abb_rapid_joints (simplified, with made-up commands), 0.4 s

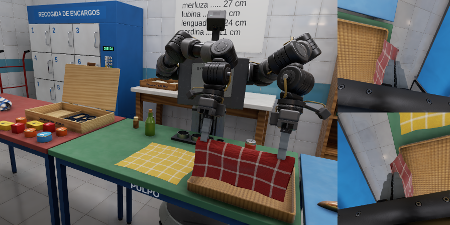R joints 113 -15 -123 47 -72 24 81, 676 -3 195, 30 -9 -95, -91 28 -31, 2. L joints 113 12 -128 55 -57 28 33, 743 211 194, 30 -10 -95, 91 -29 31, 2. Torso joints 664. Base. Camera 1391 5 466, -95 -17 -26, -19 98 4
T_ROB_R: MoveAbsJ [112.6,-15.4,-122.6,47.5,-72.4,24.2,81.1], v10, fine, tool0;
T_ROB_R: g_MoveTo 2.1;
T_ROB_L: MoveAbsJ [112.7,11.7,-127.8,54.8,-57.0,28.4,33.0], v10, fine, tool0;
T_ROB_L: g_MoveTo 1.9;
Set_torso [664.2];
Set_base [0.0,0.0,0.0];

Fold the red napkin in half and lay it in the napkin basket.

T_ROB_R: MoveAbsJ [112.7,-15.2,-122.6,47.7,-72.3,24.0,81.1], v10, fine, tool0;
T_ROB_R: g_MoveTo 0.0;
T_ROB_L: MoveAbsJ [112.7,11.4,-127.9,54.3,-57.1,28.6,32.9], v10, fine, tool0;
T_ROB_L: g_MoveTo 0.0;
Set_base [0.1,0.0,-0.1];
